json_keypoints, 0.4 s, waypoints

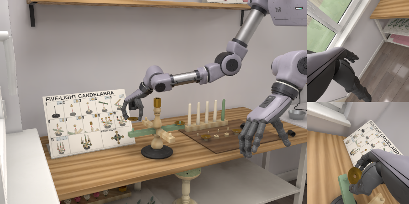R 598 -314 194, 0 4 -100, 85 -53 -2, 50, tips 15 13 124, 23 78 126, 5 78 125, -11 40 64, -27 38 57. L 318 326 304, -15 17 -97, -99 4 16, 96, tips 15 12 123, 26 -105 124, 5 -106 125, -16 -106 122, -40 -102 103. Base. Camera 735 995 618, -17 -95 -26, -98 17 0
{"right": {"points": [597.8, -319.2, 314.2, 568.4, -295.8, 195.0, 627.5, -332.3, 193.5], "thumb": [14.7, 13.2, 124.5], "index": [23.3, 77.8, 125.7], "middle": [5.0, 77.6, 125.4], "ring": [-11.3, 39.9, 63.9], "little": [-27.1, 37.8, 57.3]}, "left": {"points": [335.4, 306.0, 420.6, 260.4, 328.5, 312.7, 374.9, 323.9, 294.6], "thumb": [15.0, 12.0, 123.1], "index": [25.9, -105.4, 124.4], "middle": [5.0, -106.2, 125.3], "ring": [-16.1, -106.3, 121.7], "little": [-39.7, -102.0, 103.2]}, "base": [0.0, 0.0, 0.000]}

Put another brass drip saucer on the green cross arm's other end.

{"right": {"points": [602.8, -304.1, 291.2, 572.4, -282.8, 172.4, 630.1, -315.3, 170.3], "thumb": [14.9, 15.0, 124.4], "index": [23.3, 76.8, 125.6], "middle": [5.0, 77.4, 125.2], "ring": [-11.3, 39.9, 63.8], "little": [-27.1, 37.8, 57.8]}, "left": {"points": [335.3, 305.9, 420.5, 260.2, 328.2, 312.6, 374.7, 323.5, 294.4]}, "base": [0.2, 0.1, 0.000]}
